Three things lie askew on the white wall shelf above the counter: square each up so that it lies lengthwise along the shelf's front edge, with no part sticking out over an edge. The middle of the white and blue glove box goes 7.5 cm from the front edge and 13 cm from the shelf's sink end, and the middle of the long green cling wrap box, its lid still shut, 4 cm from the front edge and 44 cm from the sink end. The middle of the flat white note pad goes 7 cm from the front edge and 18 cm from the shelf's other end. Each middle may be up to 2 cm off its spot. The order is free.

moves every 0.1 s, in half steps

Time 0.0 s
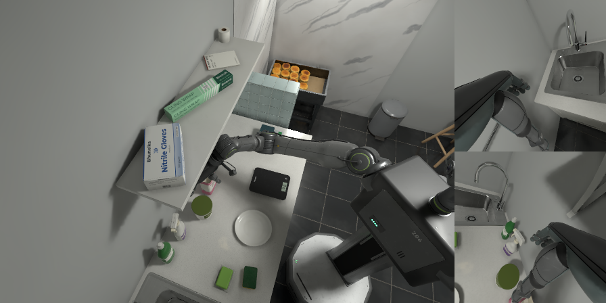C556 R471760381501600500409501459114t518487647i525624648m505625649r485625645l467623622e543757439 L540760203500600500591500541114t518513647i525376648m505376649r485375645l467377622e616772208

R504498499 L504498499
Rt500498500i500503499m500501500
Rt500490496i500512494m500507496r500503498l500501499
R504496499t499481490i500521487m500517489r500512493l499507496
Rt500475483i500524481m500524482r500522485l498516488
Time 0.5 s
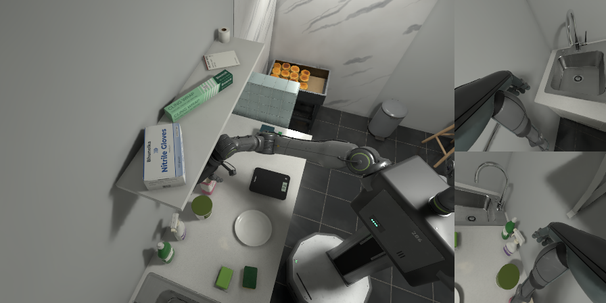C556 R471760381501600500409501459114t517473640i525639641m505637642r485633640l466625621e543757439 L540760203500600500591500541114t518513647i525376648m505376649r485375645l467377622e616772208

Rt501479483i500519482m500522482r500523483l498521483
Rt502488488i500510489r500514488l498519482
Rt498495494i500504495r500507493
Rt499499498m500502498r500505495l499505494
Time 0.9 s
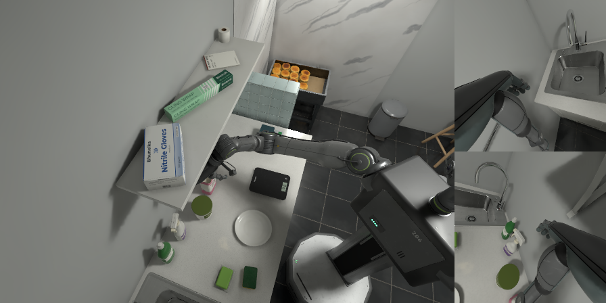C556 R471760381501600500409501459114t517457625i525653626m505654627r485652624l464647601e543757439 L540760203500600500591500541114t518513647i525376648m505376649r485375645l467377622e616772208

Ri500501499l499503496
R511490496501500502500
R523482489500498504500
R540466480499496509500
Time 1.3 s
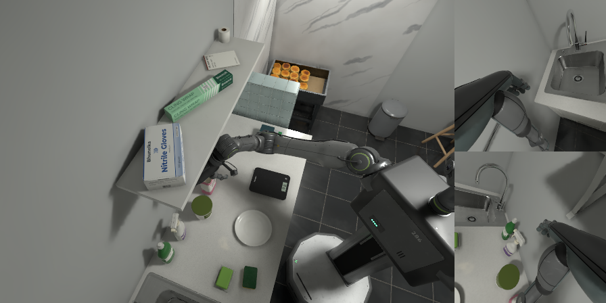C556 R472758380500600500409500458114t517457625i525654625m505655626r485655622l464648600e543756439 L540760203500600500591500541114t518513647i525376648m505376649r485375645l467377622e616772208

R556454474499496513500
R570438466498494518500
R585424458497494520500
R594412455498492522500
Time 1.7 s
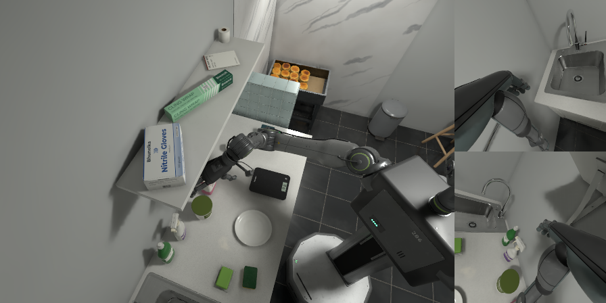C556 R483748374489599499411489456114t517457625i525654625m505655626r485655622l464648600e544754442 L540760203500600500591500541114t518513647i525376648m505376649r485375645l467377622e616772208

R598404453496492523500
R598396453497490525500
R594392455497490525500m500499500r500499501l500501499
R585386458495492526500t500501501i500499500
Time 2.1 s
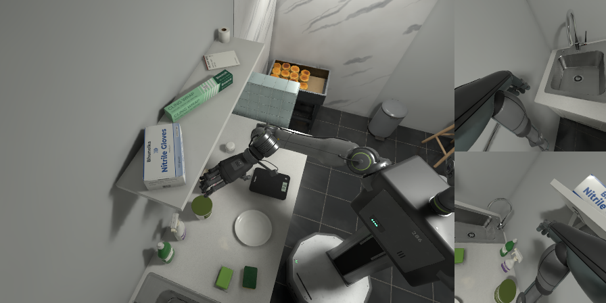C556 R497732367474597496416476452114t517457625i525654625m505654626r485655622l464649600e542746443 L540760203500600500591500541114t518513647i525376648m505376649r485375645l467377622e616772208

R575378462495492526500t500504503i500498502m500499501r500496504l501498502
R557370469494494524500i500497504m500497504l501497503
R537364475494496524500i500499501m500499501r500495504l501497504
R509360484493500520500t500508506i500495503m500497502r500496504l501497503
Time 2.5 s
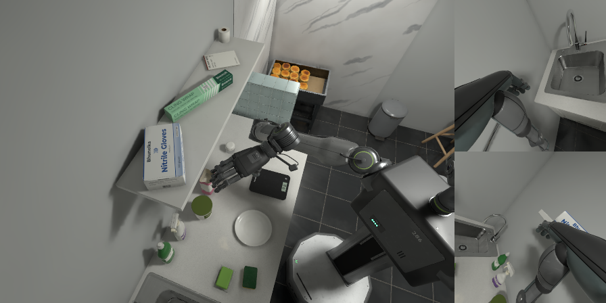C556 R505711362461592492422462450114t517461628i525651628m505652628r485650627l465646603e536734438 L540760203500600500591500541114t518513647i525376648m505376649r485375645l467377622e616772209

R484362493494502517500t500503502i500497503m500497503l500501500
R460366503494504513500t500503505i500497504m500496505r500496504l501498502
R442374510494506511500t500502504i500497504m500496505
R426380514495508509500t500503504i500495505m500495505r500495504
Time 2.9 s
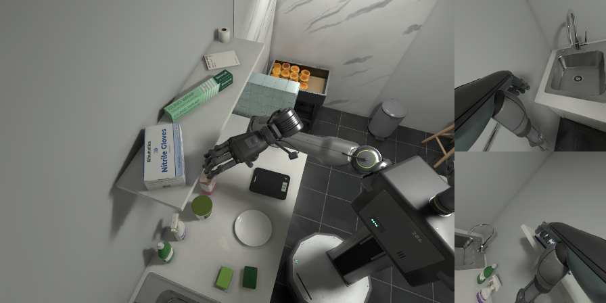C556 R497689362454588490424455454114t517466635i525647633m505648634r485646631l465643606e532721431 L540760203500600500591500541114t518513647i525376648m505376649r485375645l467377622e616772209

R416388516497510508500t500503502i500494505m500494505l501498502
R406396517498514505500i500494505m500494505r500496503l501498502
R398404519498516501500t500502501m500495503l501498502
R391410517501520497500l501498502
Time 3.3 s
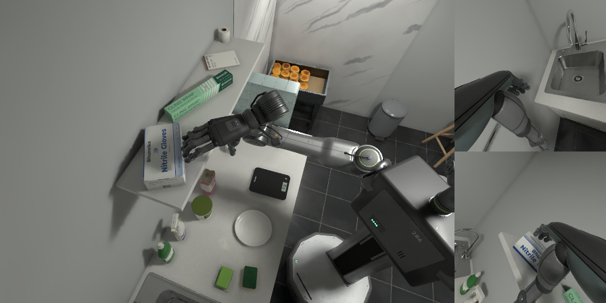C556 R481672365453588492421454460114t518469637i525640638m505641639r485641635l466641608e528712421 L540760203500600500591500541114t518513647i525376648m505376649r485375645l467377622e616772209

R384416515504522494500t500502500l501498502
R387426512507524491500t500502500i500499500l500498502
R397436510510526487500t500502501i500497501m500498500l500498503
R409444508511528485500i500499500m500500501
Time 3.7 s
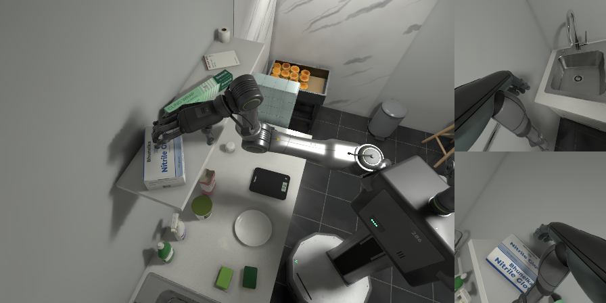C556 R462660368460592500413462469114t518472637i525638639m505639639r485641635l466639610e526699404 L540760203500600500591500541114t518513647i525376648m505376649r485375645l467377622e616772209

R423452506513528484500i500501500m500501500
R433458505514526486500m500501500
R448464503513524489500l500501499
R456470502512520491500
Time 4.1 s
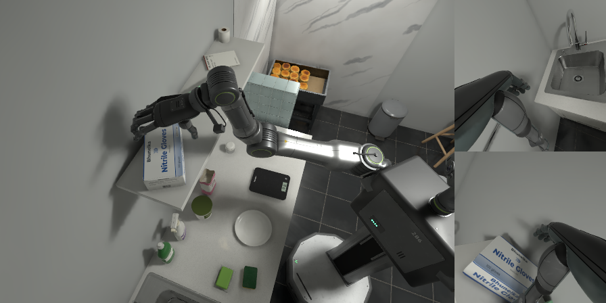C556 R451653369470595511406473480114t518472638i525640639m505640639r485641635l467636613e529683389 L540760203500600500591500541114t518513647i525376648m505376649r485375645l467377622e616772209

R469478503510516492500
R477484502509512494500
R486490503506508498500
R494494502504506500500
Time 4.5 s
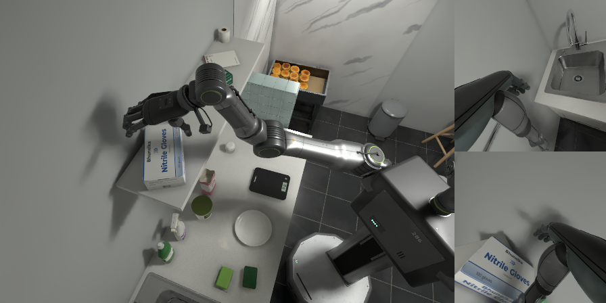C556 R447651369475596516404478485114t518472638i525640639m505640639r485641635l467636613e533673382 L540760203500600500591500541114t518513647i525376648m505376649r485375645l467377622e616772208

hold
hold
hold
hold
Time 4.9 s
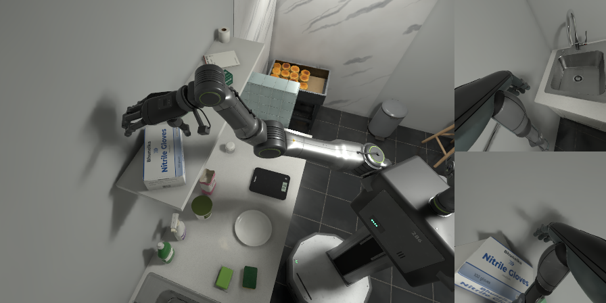C556 R447651370475595517404477486114t518472638i525640639m505640639r485641635l467636613e533672381 L540760203500600500591500541114t518513647i525376648m505376649r485375645l467377622e616772208

R504498500
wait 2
R504504500 L504502500
R504516500e502512493 L504516500e499518503
R504536500e502532493 L503534501e499536503
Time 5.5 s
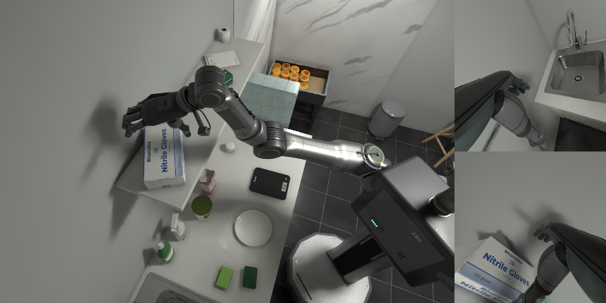C556 R447652370475595517404477486114t518472638i525640639m505640639r485641635l467636613e533673381 L540761203500600500591500541114t518513647i525376648m505376649r485375645l467377622e616773209

R504552500e502550495 L503552501e499554503
R504562500e499560496 L502562499e500560504
R504562500e499560496 L502562499e500560504
R504552500e504550494 L503552501e496554501
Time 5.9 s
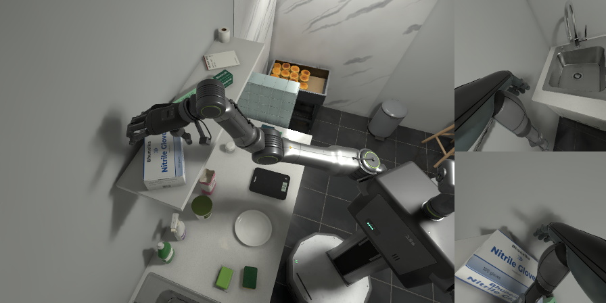C556 R447663370475595517404477486114t518472638i525640639m505640639r485641635l467636613e532683382 L540772203500600500591500541114t518513647i525376648m505376649r485375645l467377622e616782209

R504534500e507530491 L503534501e494538500
R506516500
hold
hold
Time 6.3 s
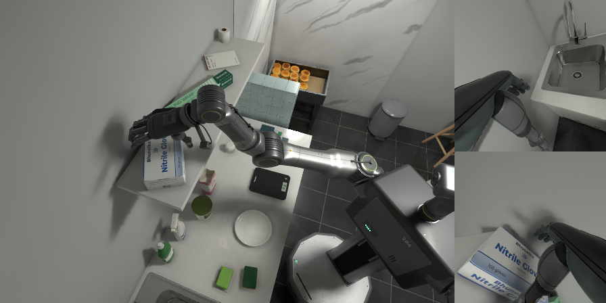C556 R447666369475595517404477486114t518472638i525640639m505640639r485641635l467636613e533687381 L540775203500600500591500541114t518513647i525376648m505376649r485375645l467377622e616787209

hold
hold
hold
R507490497499498498500i500499500m500499500r500499501l500501499
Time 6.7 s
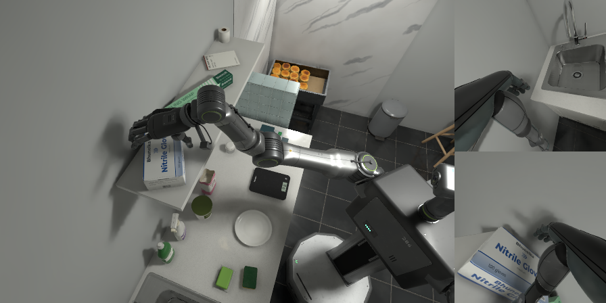C556 R447666369475595517404477486114t518472638i525640639m505640639r485641635l467636613e533687381 L540775203500600500591500541114t518513647i525376648m505376649r485375645l467377622e616787209

R512480491498498494500
R518472486495496493500
R521472483494496491500m500500501
R508498482496496491500
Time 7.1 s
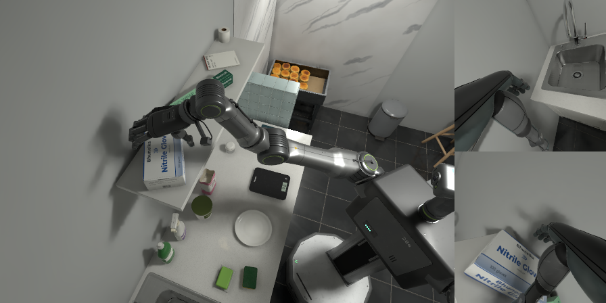C556 R449662367479597515403481484114t518472638i525639639m505639640r485640636l467635614e536680380 L540775203500600500591500541114t518513647i525376648m505376649r485375645l467377622e616787209

R491528482498496490500
R480558486500498489500
R479568491499498492500
R486564497499500492500
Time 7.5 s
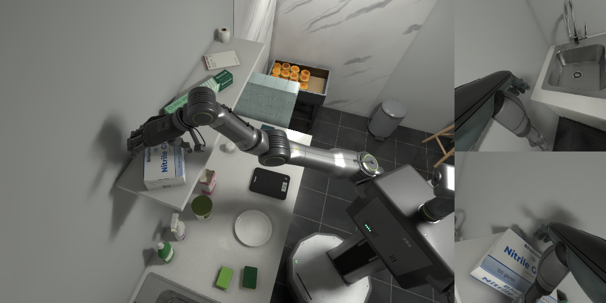C556 R446671365485598514402487483114t518472638i525639639m505639640r485640636l467635614e537680378 L540775203500600500591500541114t518513647i525376648m505376649r485375645l467377622e616787209

R496554501
R505540502500500496500
R509528501
R508516499
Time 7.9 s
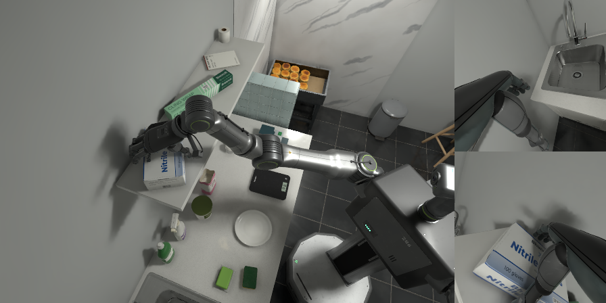C556 R445677365487598514402489483114t518472638i525639639m505639640r485640636l467635614e533688379 L540775203500600500591500541114t518513647i525376648m505376649r485375645l467377622e616787209

R508506499499500498500
hold
R504500500t500502501i500499501m500497501r500498501l499498502
Rt500505504i500496504m500494504r500494504l499494504
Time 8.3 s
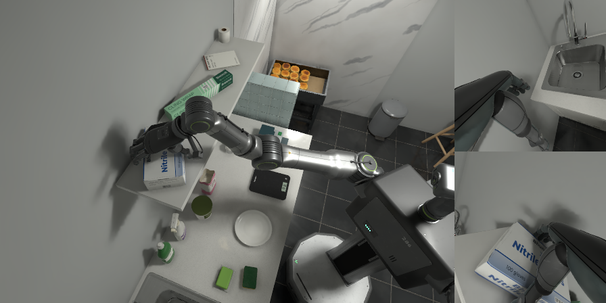C556 R445678365488598514402490483114t518473639i525638639m505638641r485639636l467634615e532689380 L540775203500600500591500541114t518513647i525376648m505376649r485375645l467377622e616787209

Rt500509506i500492506m500491506r500491506l500492506
Rt500511506i500490506m500490506r500490507l500491506
Rt501501501i500489506m500489505r500489505l500491506
Rt501494496i500496502m500489503r500489503l500494504
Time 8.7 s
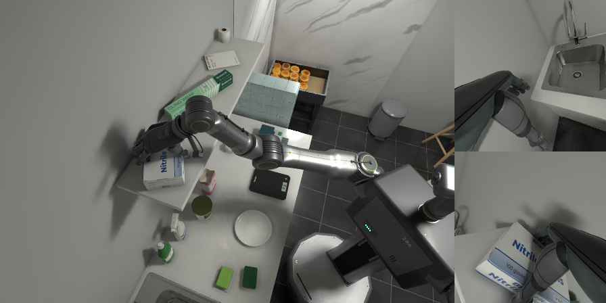C556 R445678365487598514402490483114t517479643i525632645m505625648r485626644l466622623e532689380 L540775203500600500591500541114t518513647i525376648m505376649r485375645l467377622e616787209

Rt501495497m500496501r500494501
Rt500514504i500492502m500502499
Rt499526508i500493502m500502499
Rt500530508i500490503m500498500
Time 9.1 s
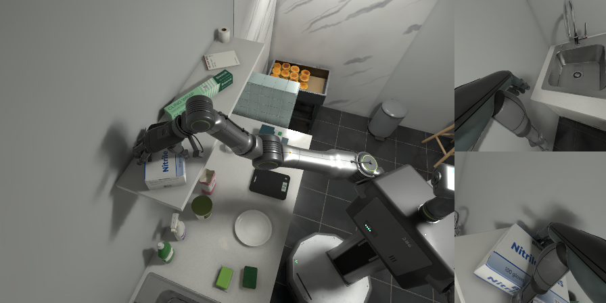C556 R446677365487598514402489483114t517483644i525630646m505623648r485621645l467620624e532689380 L540775203500600500591500541114t518513647i525376648m505376649r485375645l467377622e616787209

Rt500523505i500487503 L503498501
Rt501520504
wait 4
R502502499500504500500
R505498496500506500500
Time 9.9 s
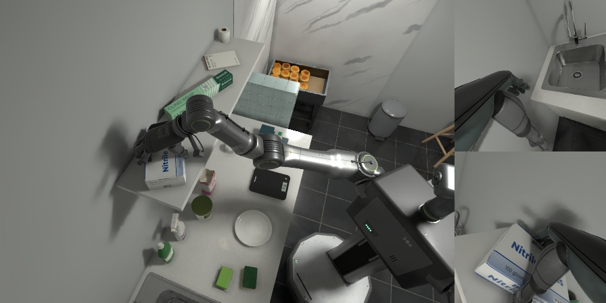C556 R446677365487598513402490483114t517486645i525630646m505621649r485622645l467620624e533688380 L540775203500600500591500541114t518513647i525376648m505376649r485375645l467377622e616787209

R508494493500512500500
R512490491500518500500
R516490487500524500500
R520490486503528501500
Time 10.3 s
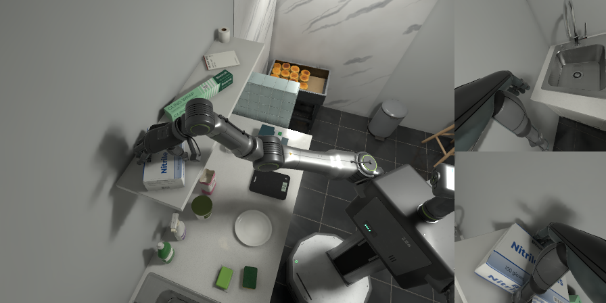C556 R446677363489598514401490492114t517486645i526630646m505621649r485622645l467620624e533688377 L540775203500600500591500541114t518513647i525376648m505376649r485375645l467377622e616787209

R524492484503532501500
R524494484502534499500m500499500r500498501
R522500485501536497500
R519502484501536497500r500496501
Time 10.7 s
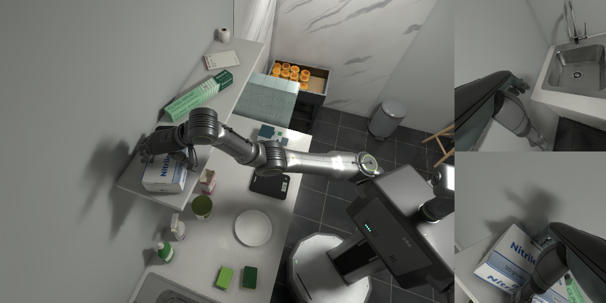C556 R449676361491598516401489510114t517486645i525627647m505622649r485622645l467620624e534687371 L540775203500600500591500541114t518513647i525376648m505376649r485375645l467377622e616787209

R518502486501534497500
R519504488500530500500
R518508491499526498500
R515512494499522498500
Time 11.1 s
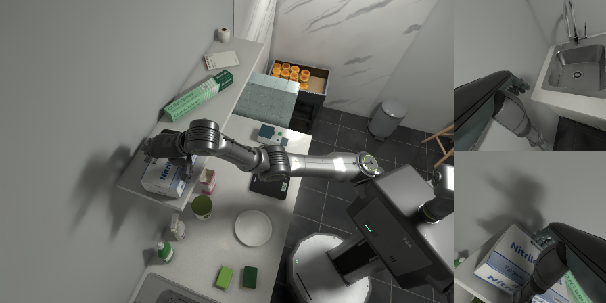C556 R451676358493598518405488528114t517486645i525627647m505622648r485622645l467620624e536686366 L540775203500600500591500541114t518513647i525376648m505376649r485375645l467377622e616787209

R512514497501516497500
R509514501
R506514504500506496500
hold
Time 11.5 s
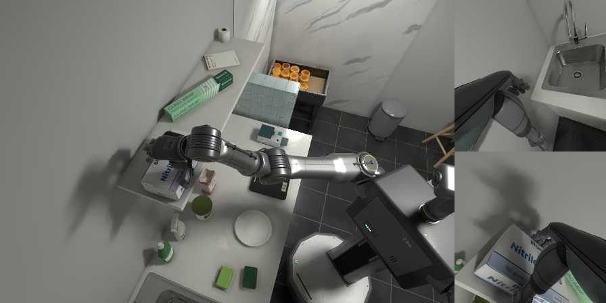C556 R452676357493598519407487533114t516486645i525627647m505622648r485622645l467620624e536687364 L540775203500600500591500541114t518513647i525376648m505376649r485375645l467377622e616787209

R504512505t503518504i499490503m500497501
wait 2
R503500503500500500500
hold
Rt503518504i499491502
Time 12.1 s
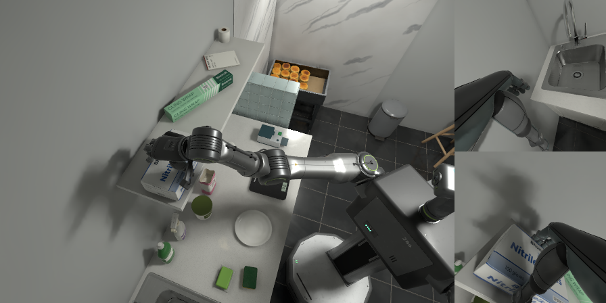C556 R452676357491598520407485533114t518485645i525627647m505621649r485622645l467620624e535688364 L540775203500600500591500541114t518513647i525376648m505376649r485375645l467377622e616787209

hold
R506500504
Rt500518504i499495502m500498500
Rt500508502i500496501m500499500r500498500
Rt500499500i500501500m500499500r500500501l500501500
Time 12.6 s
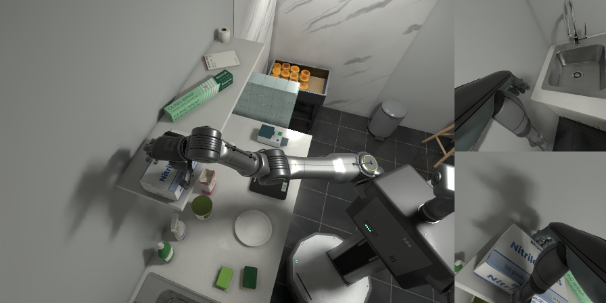C556 R452676357492598519407486533114t518485645i525627647m505622649r485622645l467620624e536688364 L540775203500600500591500541114t518513647i525376648m505376649r485375645l467377622e616787209

Rm500500501r500501500
Rt500499499i500501500m500501500
Ri500501499m500501500r500501500l500501499
Rt499499499i500502499m500502500r500501500l500502499
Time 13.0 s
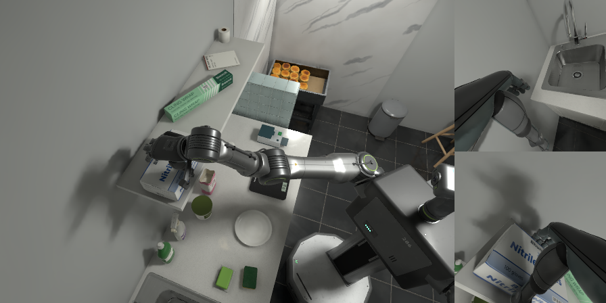C556 R452676357493598519407486533114t519483644i525628647m505623649r485624645l467620624e536687364 L540775203500600500591500541114t518513647i525376648m505376649r485375645l467377622e616787209

R505500502t499495497i500506497m500506498r500505498l500505497
Rt500490494i500508495m500512494r500512493l500510494
Rt498492496m500511494
Rt500497498i500503497m500507495r500507496l500508494
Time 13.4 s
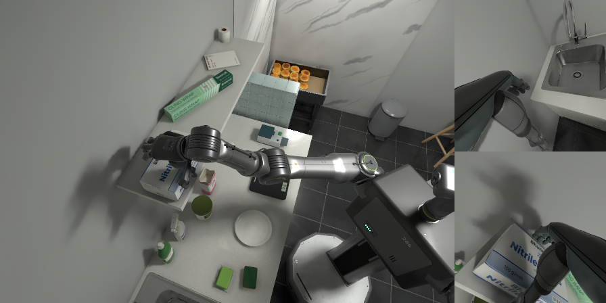C556 R452676358493598519407487534114t518474639i525636642m505634644r485634639l467630618e536687364 L540775203500600500591500541114t518513647i525376648m505376649r485375645l467377622e616787209

Rt502501500i500500499m500502498
Rt503502501
R509492505497502499500t500501501
R514484508496502500500
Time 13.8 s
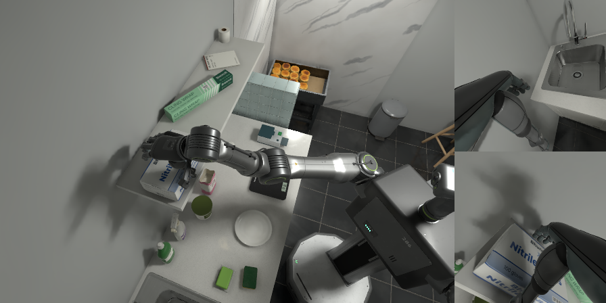C556 R452676358493598519407487534114t519475640i525636641m505636642r485636638l467634615e536687364 L540775203500600500591500541114t518513647i525376648m505376649r485375645l467377622e616787209

R523462515491500506500
R528442521489496511500
R531422535486492518500
R529410551482490526500
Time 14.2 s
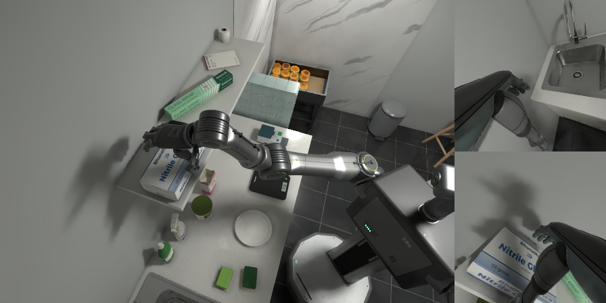C556 R455666361486598512407483533114t518475640i525636641m505636642r485636638l467634615e536684367 L540775203500600500591500541114t518513647i525376648m505376649r485375645l467377622e616787209

R527412573479490530500
R521426593476490533500
R519448609476490531500
R519468619475490529500i500501500r500499500
